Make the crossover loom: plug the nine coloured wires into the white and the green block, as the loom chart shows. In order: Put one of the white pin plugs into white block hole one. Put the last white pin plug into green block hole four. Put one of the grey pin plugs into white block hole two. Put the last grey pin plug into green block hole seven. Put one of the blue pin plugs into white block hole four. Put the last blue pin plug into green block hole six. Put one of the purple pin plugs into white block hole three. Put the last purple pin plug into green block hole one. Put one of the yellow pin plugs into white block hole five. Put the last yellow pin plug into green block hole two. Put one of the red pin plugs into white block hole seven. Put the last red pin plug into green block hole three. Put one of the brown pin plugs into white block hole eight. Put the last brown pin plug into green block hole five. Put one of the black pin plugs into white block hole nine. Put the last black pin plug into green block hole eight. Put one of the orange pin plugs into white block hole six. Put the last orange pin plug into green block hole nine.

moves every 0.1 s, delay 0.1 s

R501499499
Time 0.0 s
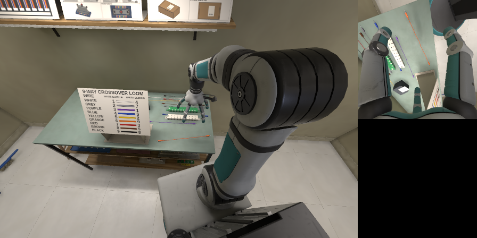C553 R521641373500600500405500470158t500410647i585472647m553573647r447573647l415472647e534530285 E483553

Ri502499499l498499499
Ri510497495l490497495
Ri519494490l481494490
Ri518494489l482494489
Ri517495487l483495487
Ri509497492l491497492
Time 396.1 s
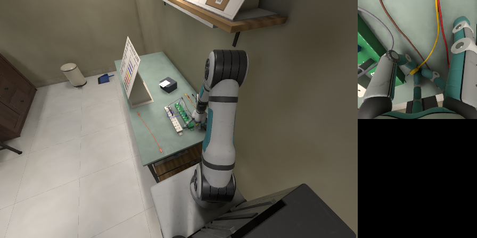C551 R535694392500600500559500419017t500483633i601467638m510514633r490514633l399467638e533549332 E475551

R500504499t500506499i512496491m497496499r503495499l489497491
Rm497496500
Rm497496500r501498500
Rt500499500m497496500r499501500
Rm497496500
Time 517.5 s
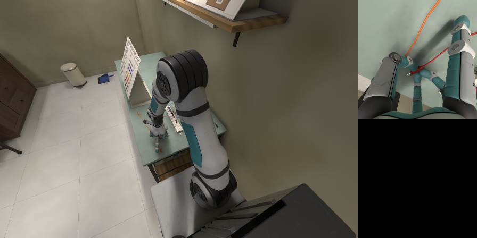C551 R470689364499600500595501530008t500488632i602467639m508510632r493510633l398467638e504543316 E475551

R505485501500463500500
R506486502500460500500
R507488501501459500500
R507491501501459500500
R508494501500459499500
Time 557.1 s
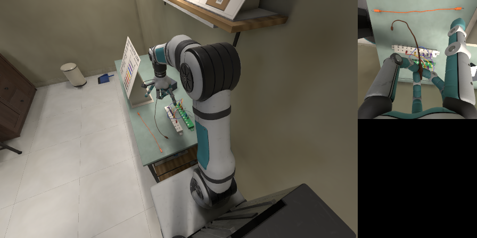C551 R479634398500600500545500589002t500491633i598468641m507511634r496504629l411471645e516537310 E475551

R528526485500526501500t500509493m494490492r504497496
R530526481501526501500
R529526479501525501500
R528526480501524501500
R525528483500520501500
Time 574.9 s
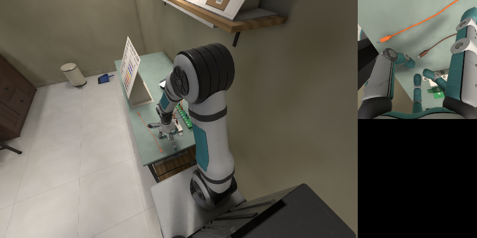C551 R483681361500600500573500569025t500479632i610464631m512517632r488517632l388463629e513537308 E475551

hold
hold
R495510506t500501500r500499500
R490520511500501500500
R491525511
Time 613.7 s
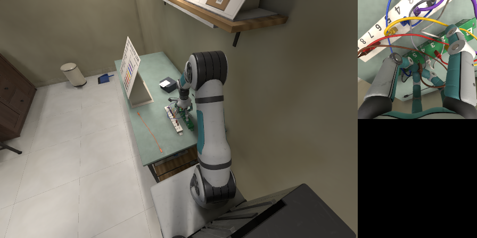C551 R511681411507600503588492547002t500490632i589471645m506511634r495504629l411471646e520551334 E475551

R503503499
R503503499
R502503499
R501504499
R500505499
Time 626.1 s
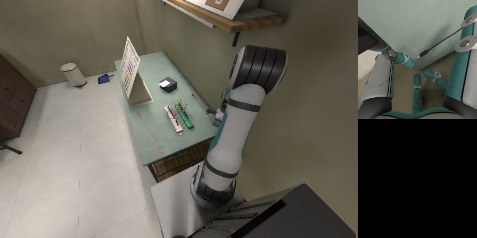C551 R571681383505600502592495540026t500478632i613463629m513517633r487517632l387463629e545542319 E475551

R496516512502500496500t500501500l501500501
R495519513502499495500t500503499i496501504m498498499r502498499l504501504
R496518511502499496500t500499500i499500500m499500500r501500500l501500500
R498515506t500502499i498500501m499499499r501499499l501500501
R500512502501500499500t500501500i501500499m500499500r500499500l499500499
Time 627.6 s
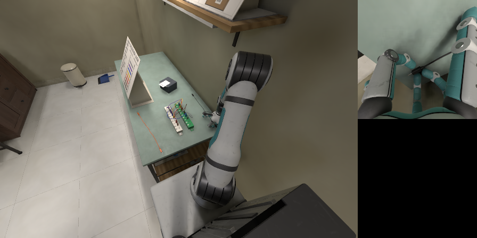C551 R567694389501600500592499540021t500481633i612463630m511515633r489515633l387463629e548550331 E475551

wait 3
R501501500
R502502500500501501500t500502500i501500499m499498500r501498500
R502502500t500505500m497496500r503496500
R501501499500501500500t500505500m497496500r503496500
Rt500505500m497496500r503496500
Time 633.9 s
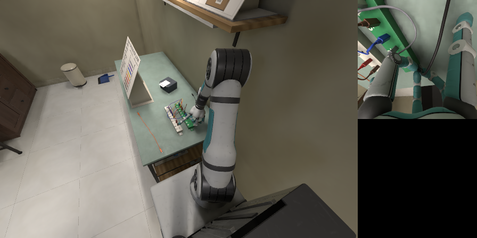C551 R526685389480597486556499417007t500489633i605466636m508510633r493509632l394466636e534548331 E475551

R498499498497500505500l497499497
hold
hold
Rl502500501
Rm498498498l502500502
R503495500t500504497i504499497m497496497r502498498l503501502
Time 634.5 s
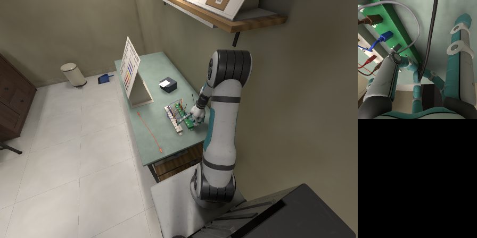C551 R526685389476596483556499417007t500489633i604466637m508510633r493509632l393465634e535549332 E475551

R505488502t500506495i502500499m495494495r503496496l505502504
R507479501501500498500t500507495i499500501m495493495r504495496l505502504
R509473498503499496500i496501503m495493494l506502504
R515471495505497494500i495501503l506502504
R522472493506496491500t500507495m495491494l505502503
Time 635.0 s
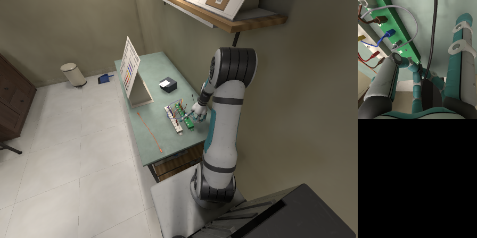C551 R530675389480597486557500418003t500490632i603467638m507511633r496504629l400468640e535543323 E475551

R525474492507495490500i499500501l506502503
R525474491507494490500t500508494m495490493r503498498
R524473490506492492500t500508493m495490492r503498497l505501502
R522472489505489494500l505501502
R521471488503487496500t500508494i501500499r502498498
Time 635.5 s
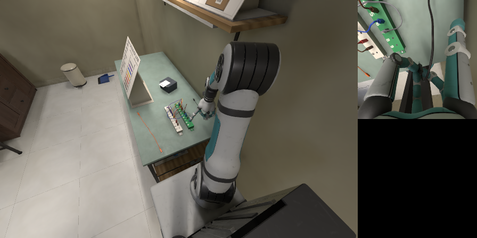C551 R544661385497600498567500426002t500491632i599468641m506511634r496504629l408470644e534534305 E475551

R519470487501486498500t500506495m496492494r501500499
R518469486500484499500m496491494
R518469487500484499500t500507494m496491493r502499498
R517469487500484500500t500508493m495490492r503498497
R517469487500483500500
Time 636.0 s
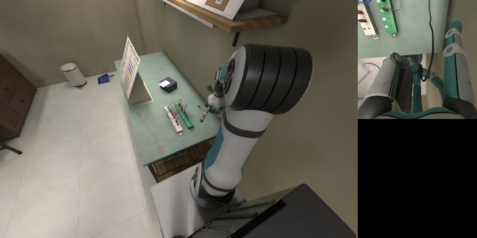C551 R554644378501600500586500448003t500491632i595469643m506511634r496504629l411471645e533531291 E475551

R517469487499483500500m495489492
R517470487499484500500
R512471489499484500500
R504474492500484500500
R496481496500487499500
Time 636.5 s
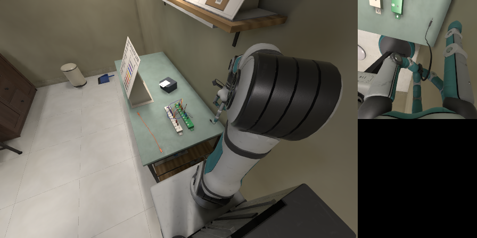C551 R562627371500600500598500478002t500491632i595469643m506511634r496504629l411471645e531529280 E475551

R491489499499491499500
R484494500499489500500t500506495m497491493r501499499
R477495499500485500500m497491494r501500500
R472496497500480500500
R470498494499476501500
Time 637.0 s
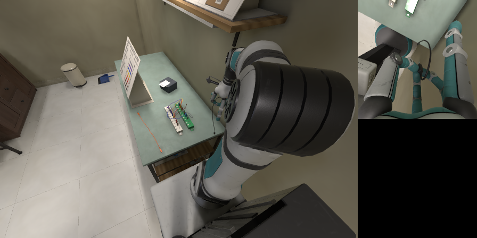C551 R553622371501600500600499504003t500491632i595469643m506511634r496504629l411471645e529529275 E475551

R469499494500474501500m496490493r502499499
R468499494500474501500t500507494m496490492r502498498
R468498494500474500500t500508493m495489492r503497497
R469497494500474500500
R470494494499476501500
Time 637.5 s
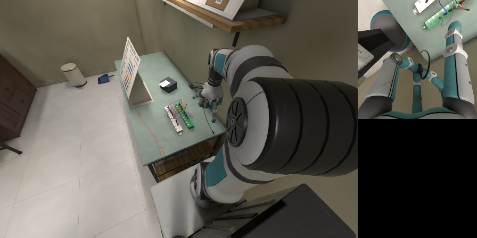C551 R535621367501600500585499552002t500491632i595469643m506511634r496504629l411471645e530530269 E475551

R471492496499477501500
R471490497500478501500
R472489498500479501500
R473488498500480501500
R473488498500481501500
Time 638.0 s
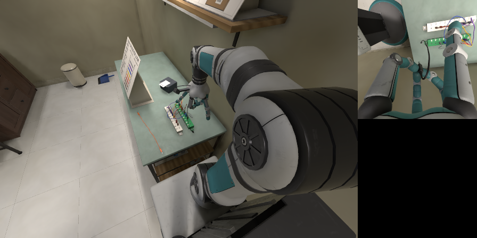C551 R519617365501600500555499583002t500491632i595469643m506511634r496504629l411471645e531530267 E475551

R474489498499483500500t500507494m496489492r502498498
R475492498499485500500t500506496m497491494r501500500
R477494499500488501500
R480496499500491501500r501500499
R482498499500493501500t500506495
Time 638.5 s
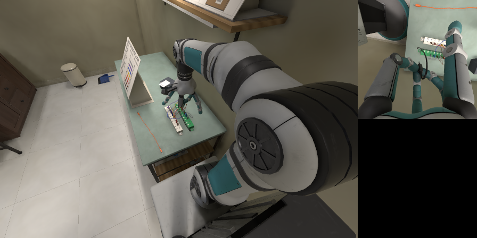C551 R504612364501600500529500596002t500491632i595469643m507511634r496504630l411471645e533530269 E475551

R482498500500495501500
R481498500500495500500
R481499499500495500500m497490493r501499499
R483499499500496501500
R486498500500496501500
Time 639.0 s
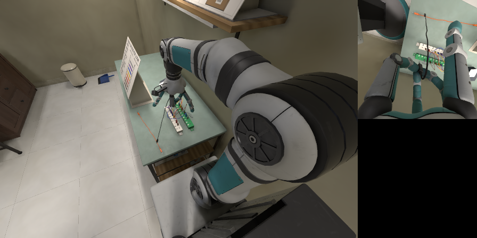C551 R493611364501600500519500598003t500491632i595469643m507511634r496504629l411471645e532530272 E475551

R491499500t500507494r502499498
Rm496490492
R501499500r502498498
Rm496489492
hold
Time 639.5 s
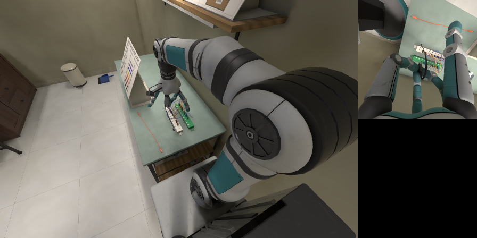C551 R490611364501600500516500599002t500491632i595469643m507511634r496504629l411471645e532530273 E475551

hold
hold
hold
hold
Rt500508493
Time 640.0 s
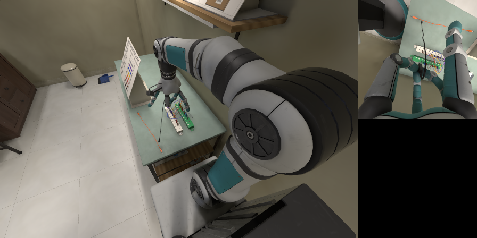C551 R490611364500600500516500599002t500490632i595469643m507511634r496504629l411471645e532529273 E475551

hold
Rm495489491
Rt500509492
hold
hold
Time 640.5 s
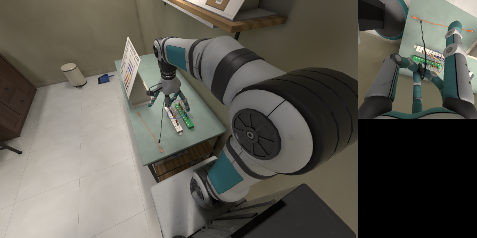C551 R490611364500600500516500599002t500491632i595469643m507511634r496504629l411471645e532529273 E475551

hold
hold
hold
hold
hold
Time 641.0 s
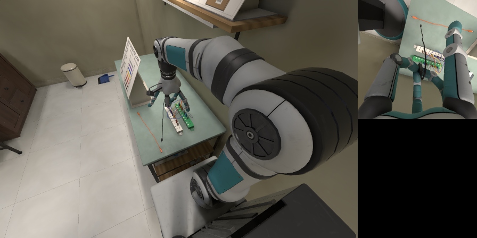C551 R490611364500600500516500599002t500491632i595469643m507511634r496504629l411471645e532529273 E475551

Rr501499499
hold
hold
hold
hold
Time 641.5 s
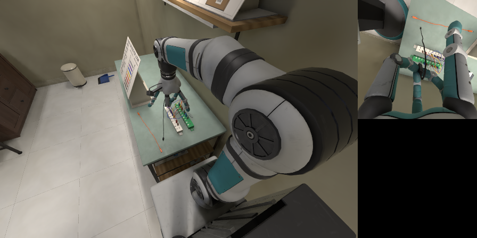C551 R490611364500600500516500599002t500491632i595469643m507511634r496504629l411471645e532529273 E475551

hold
hold
hold
hold
hold
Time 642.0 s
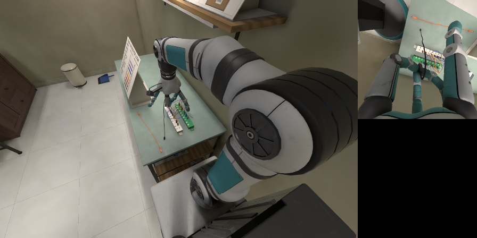C551 R490611364500600500516500599002t500491632i595469643m507511634r496504629l411471645e532529273 E475551

hold
hold
hold
hold
hold
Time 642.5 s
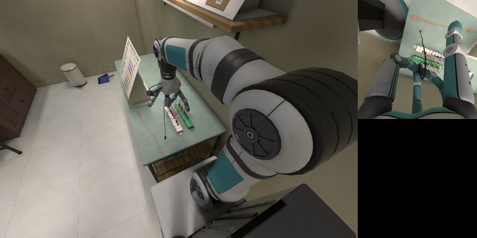C551 R490611364500600500516500599002t500491632i595469643m507511634r496504629l411471645e532529273 E475551

R500506500500499500500m495488490r501500500
R498512501
R496514504
R495513509
R494511514500501501500
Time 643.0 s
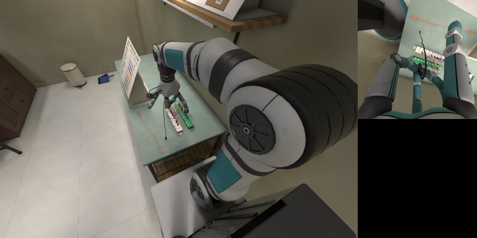C551 R488616365501600500515500599002t500491632i595469643m507511634r496504629l411471645e530529277 E475551

R493509519
R492508522500501500500
R491507523500502500500
R493505520
R495504518
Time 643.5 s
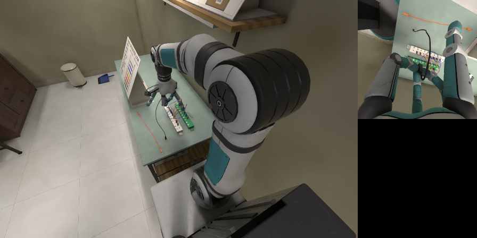C551 R484621376500600499518501598002t500491632i595469643m507511634r496504629l411471645e525530289 E475551

R494505519501502500500
R493506522500504500500
R492508526500505501500
R493510528501506501500
R495509522501505500500
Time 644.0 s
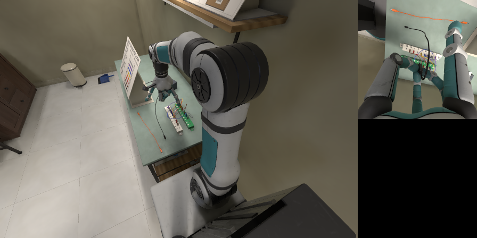C551 R479625389500600499524501597002t500491632i595469643m507511634r496504629l411471645e519534302 E475551

R497508516500505500500
R500513514500510500500
R505519514501515501500
R515523501501519501500
R525525485500523501500
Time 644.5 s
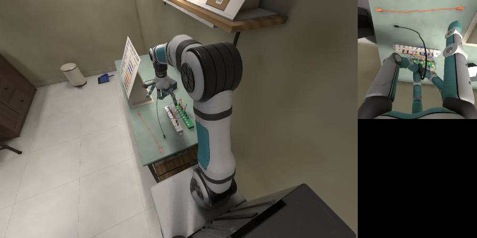C551 R479634398500600500543501590002t500491632i595469643m507511634r496504629l411471645e517537309 E475551

R529524477501524501500
R529524476501524501500
R529524476500523501500
R528525476500522501500
R525526478500520501500
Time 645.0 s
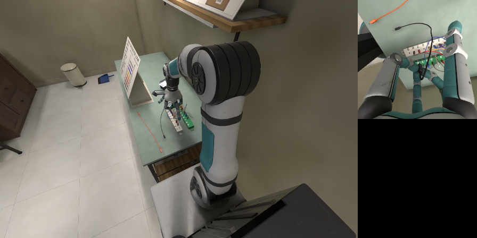C551 R494648386498600501579501562002t500491632i595469643m507511634r496504629l411471645e523533302 E475551

R520529482500517501500
R514531488501511500500
R509531493501506500500
R504531496500503500500
R502531498
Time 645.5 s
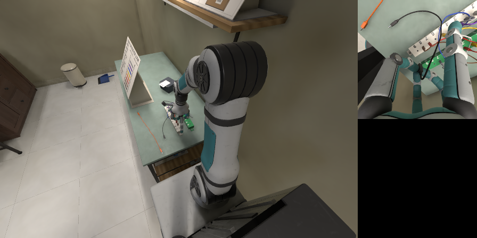C551 R502665379497600502591502542002t500491632i595469643m507511634r496504629l411471645e523535306 E475551

R501527499
R501520500
R501510500
R501502499
hold
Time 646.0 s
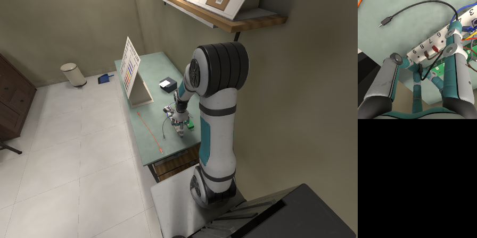C551 R502676379497600502591502542002t500491632i595469643m507511634r496504630l411471645e521537313 E475551

hold
hold
R497505499501499496500
R494511498501497493500
R495511498500498494500
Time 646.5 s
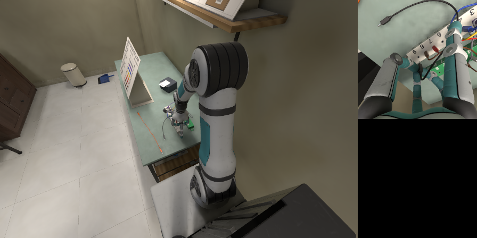C551 R501678379501600503590498543002t500491632i595469643m507511634r496504630l411471645e519539314 E475551

R500507499500499497500
R503504499
R504503499
R503503500
R503503500r501500501
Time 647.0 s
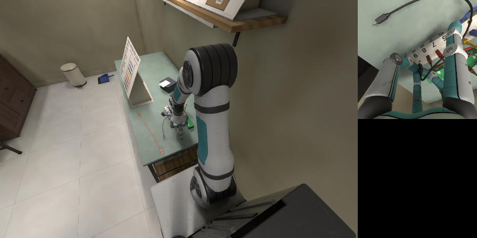C551 R502682379505600502589494544002t500491632i595469643m507511634r496504630l411471645e518540317 E475551

R502503499
R501503499r502497497
R501504499
R501505499
hold
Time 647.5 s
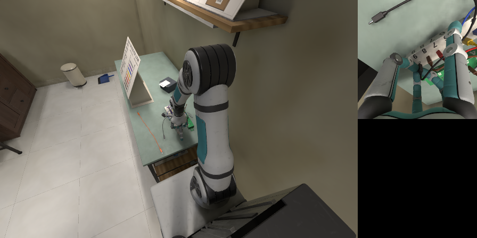C551 R502684379505600503589494544002t500491632i595469643m507511633r496504629l411471645e517541318 E475551

Rt500509492r502499498
hold
hold
R501503499
R501504499
